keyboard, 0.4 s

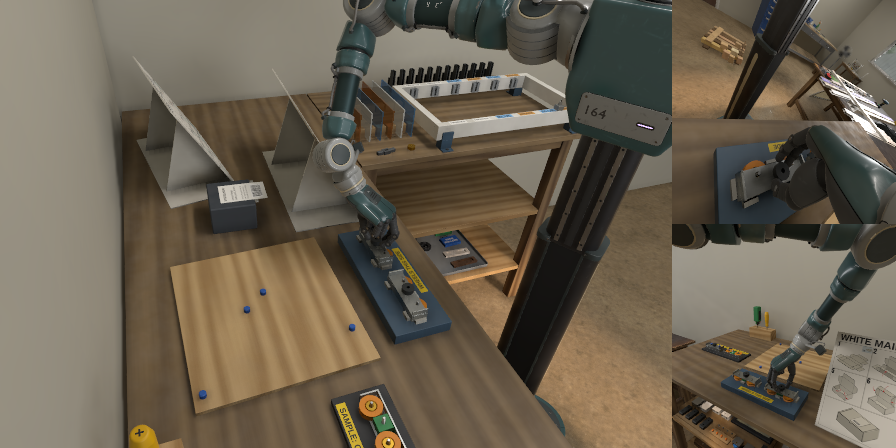R 120 692 869, 1 100 0, 92 -1 -39, 23, tips 15 29 124, 24 66 125, 6 67 125, -9 42 56, -22 42 51. Base. Camera 754, 3 60 80, 100 -4 0

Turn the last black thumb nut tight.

> d1 s1 q41 z3 thumb 0 -1 0 middle 0 1 -1 ring 0 -1 2
